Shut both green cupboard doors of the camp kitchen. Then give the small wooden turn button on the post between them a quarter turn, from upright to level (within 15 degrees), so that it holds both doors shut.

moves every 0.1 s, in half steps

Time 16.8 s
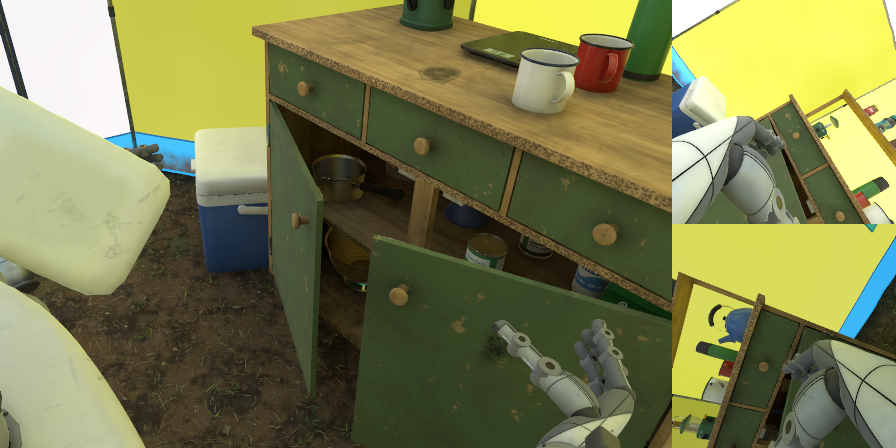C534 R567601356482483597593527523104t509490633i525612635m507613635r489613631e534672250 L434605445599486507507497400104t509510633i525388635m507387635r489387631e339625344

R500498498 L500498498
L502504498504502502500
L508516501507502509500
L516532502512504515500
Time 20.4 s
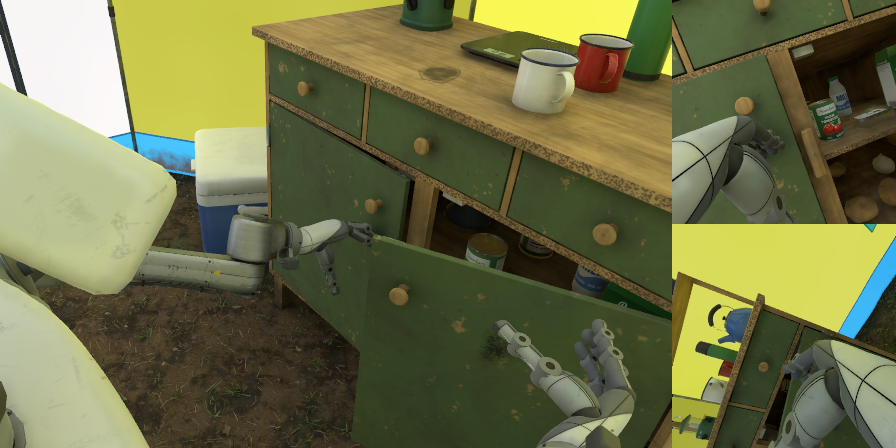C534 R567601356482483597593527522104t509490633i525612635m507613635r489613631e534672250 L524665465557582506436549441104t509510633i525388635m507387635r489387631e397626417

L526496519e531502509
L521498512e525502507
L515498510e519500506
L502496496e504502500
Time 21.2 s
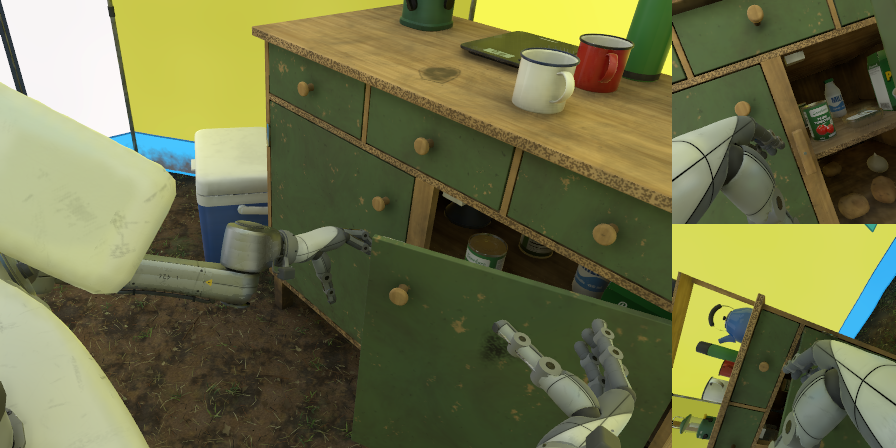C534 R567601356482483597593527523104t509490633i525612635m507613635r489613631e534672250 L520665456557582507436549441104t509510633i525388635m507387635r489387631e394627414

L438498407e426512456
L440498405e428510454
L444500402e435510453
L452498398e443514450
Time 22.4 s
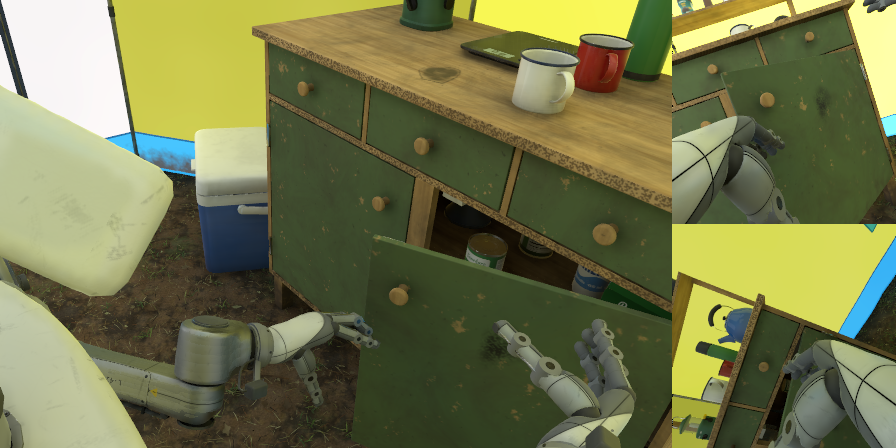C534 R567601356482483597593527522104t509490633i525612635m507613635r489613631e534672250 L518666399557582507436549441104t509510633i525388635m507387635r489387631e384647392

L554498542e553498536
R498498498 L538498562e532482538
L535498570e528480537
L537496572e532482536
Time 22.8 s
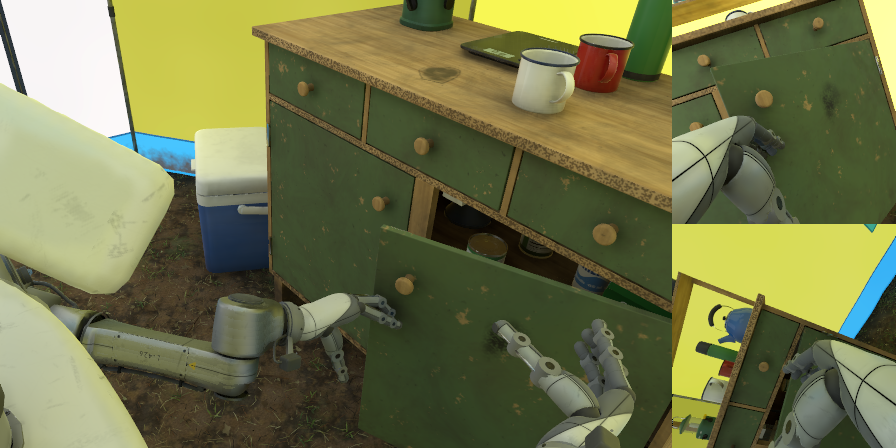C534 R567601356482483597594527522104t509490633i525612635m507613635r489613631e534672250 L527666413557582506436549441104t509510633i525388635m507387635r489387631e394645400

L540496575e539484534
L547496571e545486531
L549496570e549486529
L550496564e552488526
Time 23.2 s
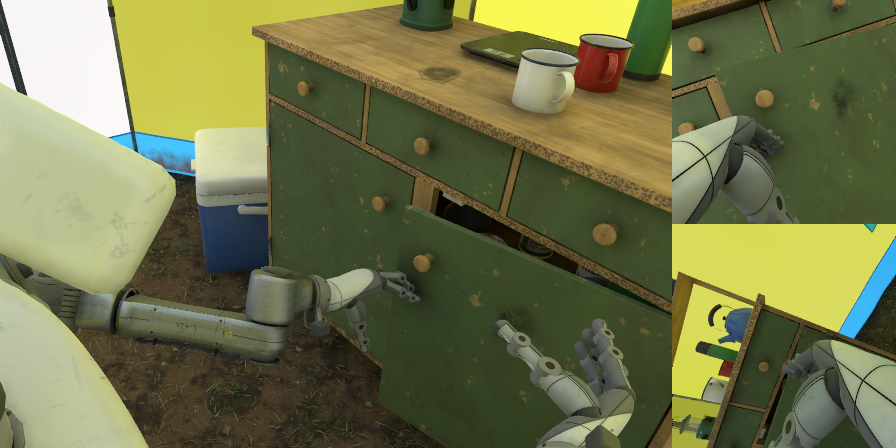C534 R567601356482483597594527522104t509490633i525612635m507613635r489613631e534672250 L537666429557582506436549441104t509510633i525388635m507387635r489387631e403641408

L550498558e552490522
L547498549e550494517
L538496538e541496514
L527496527e531496509
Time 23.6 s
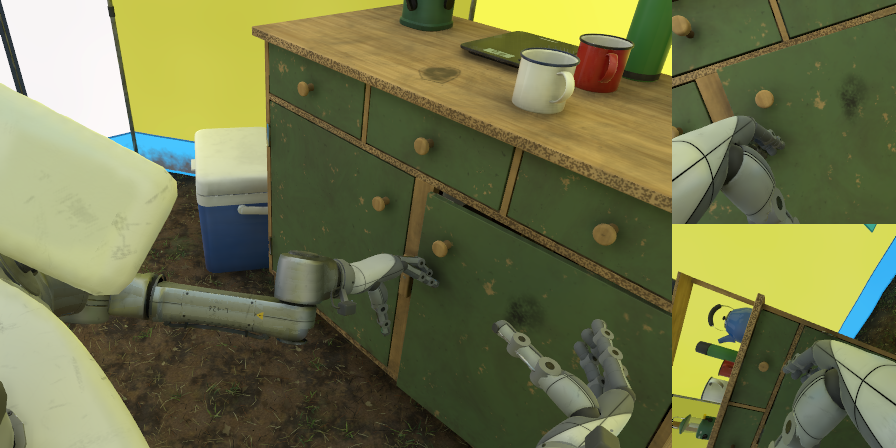C534 R567601356482483597593527522104t509490633i525612635m507613635r489613631e534672250 L546665439557582506436549441104t509510633i525388635m507387635r489387631e413639412

L522498520e526498505
L518498516e522500502
L515498512e520500504
L511496507e514498503
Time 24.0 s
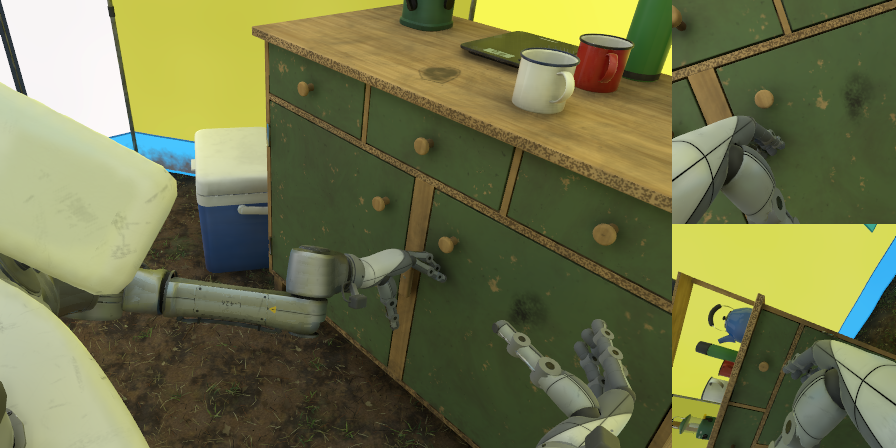C534 R567601356482483597593527522104t509490633i525612635m507613635r489613631e534672250 L550665442557582507436549441104t509510633i525388635m506389635r489389632e418639413

Le508500501
hold
Lm500497500r500496499
L500500500500500500500
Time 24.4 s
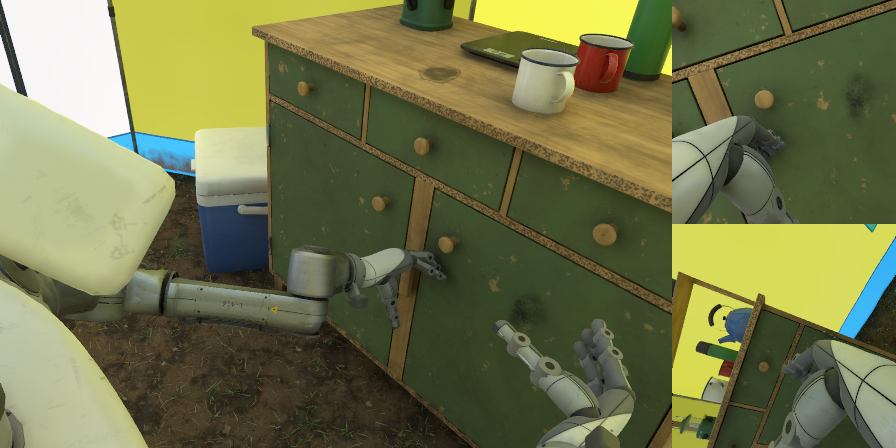C534 R567601356482483597593527523104t509490633i525612635m507613635r489613631e534672250 L550665442557582507436550441104t509510633i525388635m507389636r489389632e418639413

L493500505m500496500r500495499
L483500510
L476498518m499496499r499495499
L475496524
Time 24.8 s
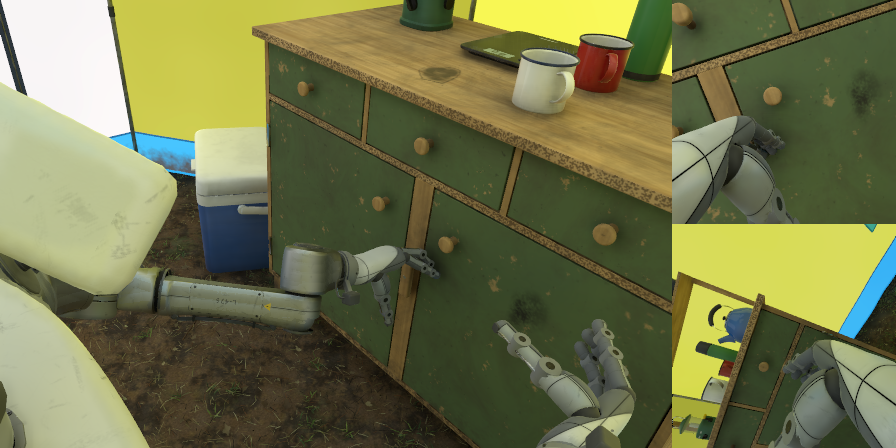C534 R567601356482483597593527523104t509490633i525612635m507613635r489613631e534672250 L547666445557582507436550441104t509510633i525388635m506385635r489386631e415638413

L477494526m500501500
L477494528
L475496529
L473500531m500501500r497498500
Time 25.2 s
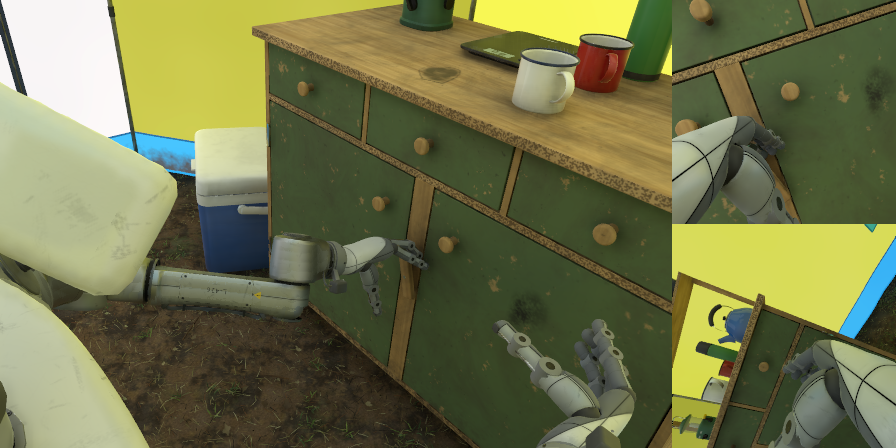C534 R567601356482483597593527523104t509490633i525612635m507613635r489613631e534672250 L542665451557582507436550441104t509510633i525388635m506387635r491386631e411635415

L475508529r497499500
L477516528r496499500
L477524526
L482530522r495500500
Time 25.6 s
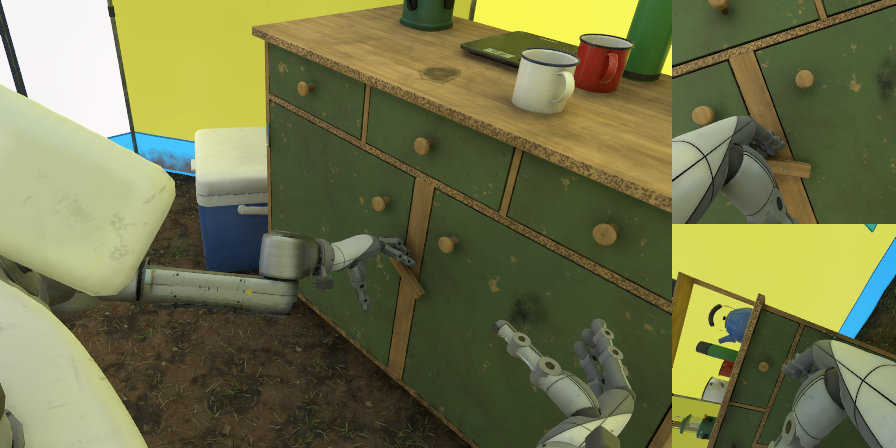C534 R567601356482483597593527523104t509490633i525612635m507613635r489613631e534672250 L537669456557582507436550442104t509510633i525388635m506387635r491385631e408635414

L486532517r495501500
L491530511
L495524506r495502500
Lr496502501
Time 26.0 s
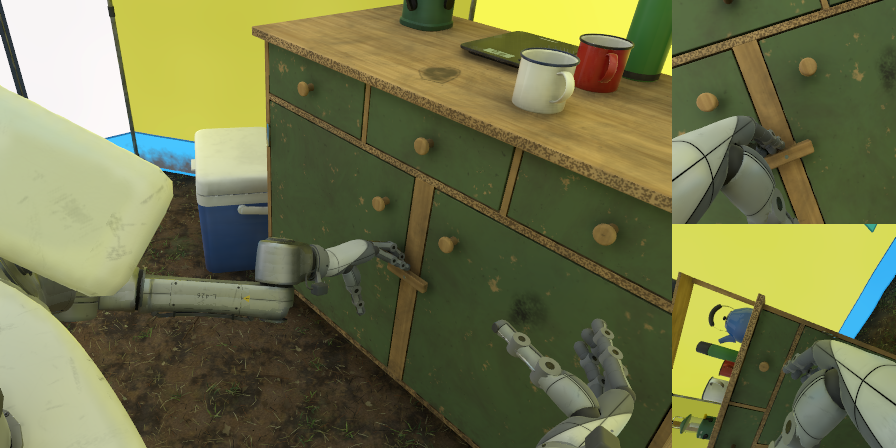C534 R567601356482483597594527523104t509490633i525612635m507613635r489613631e534672250 L536672458558581508436551442104t509510633i525388635m507385635r489384630e408638412

hold
Lm499503501r496504502
Lm499504501
L492502497r495505502
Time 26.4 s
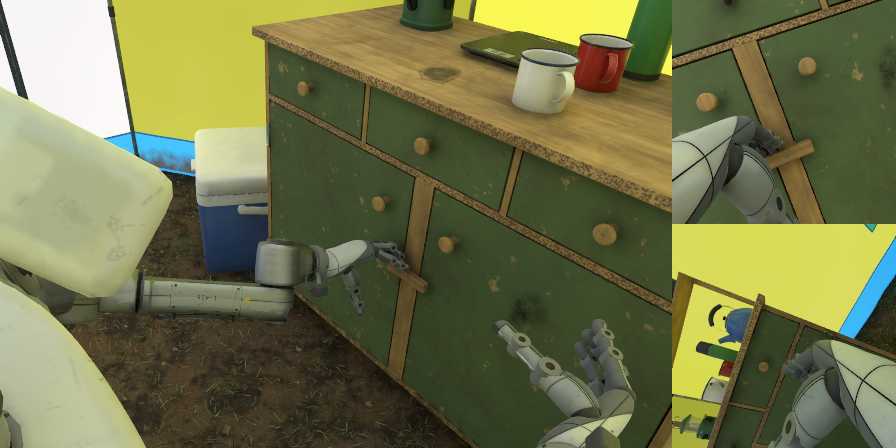C534 R567601356482483597593527523104t509490633i525612635m507613635r489613631e534672250 L536672458558581508437552442104t509510633i525388635m507385635r489384630e408639411

L481488490e478474514
L462474480m498505501r497506502e456466513
L439462469r499506502e431462505
L423462466m500499500r503500500e418464493
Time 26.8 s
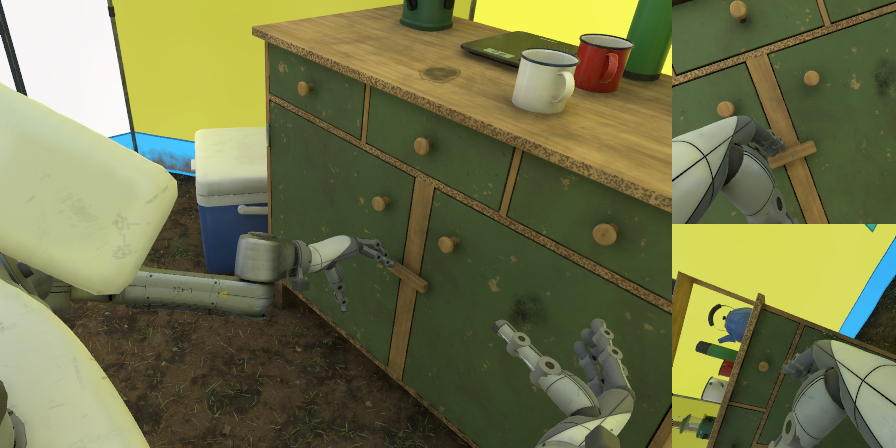C534 R567601356482483597593527523104t509490633i525612635m507613635r489613631e534672250 L525667454557582507437550441104t509510633i525388635m505389636r485390632e399634412

L419468465r504498499e417468485
L431478471e431474483
L450486479r502498499
L471492487
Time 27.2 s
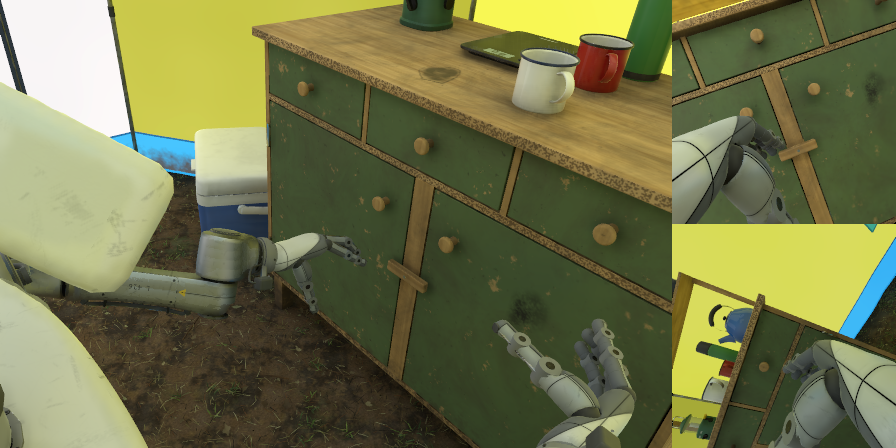C534 R567601356482483597594527523104t509490633i525612635m507613635r489613631e534672250 L512663448557582507436550441104t509510633i525388635m506388636r489387631e384628409

L488496495
hold
hold
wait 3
L500496498
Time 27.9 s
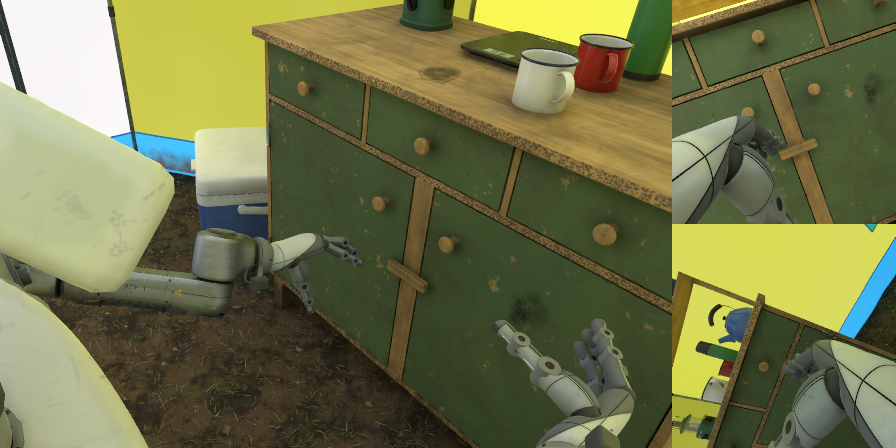C534 R567601356482483597593527523104t509490633i525612635m507613635r489613631e534672250 L512663448557582507436549441104t509510633i525388635m506388636r489387631e382628408

hold
hold
hold
hold
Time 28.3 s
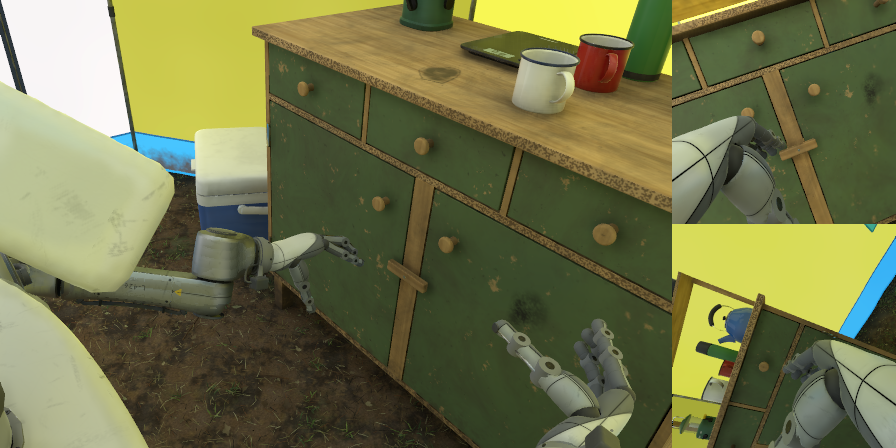C534 R567601356482483597593527523104t509490633i525612635m507613635r489613631e534672250 L512663448557582507436549441104t509510633i525388635m506388636r489387631e382627408

hold
hold
hold
hold
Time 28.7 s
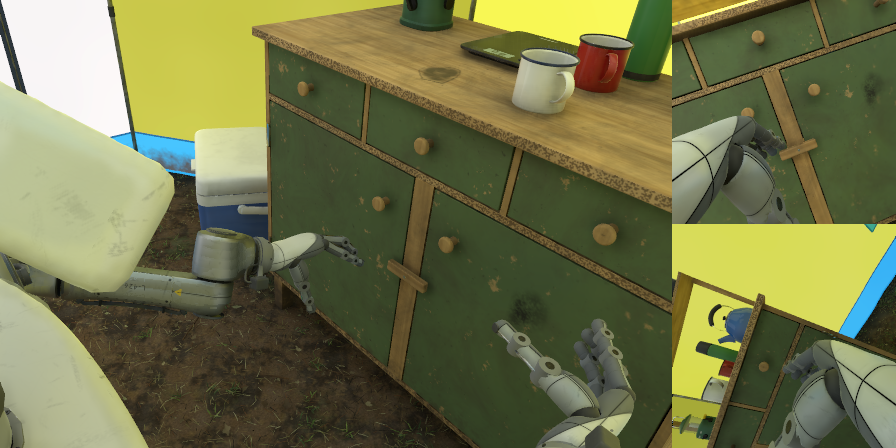C534 R567601356482483597593527522104t509490633i525612635m507613635r489613631e534672250 L512663448557582507436549441104t509510633i525388635m506388636r489387631e382627408

done
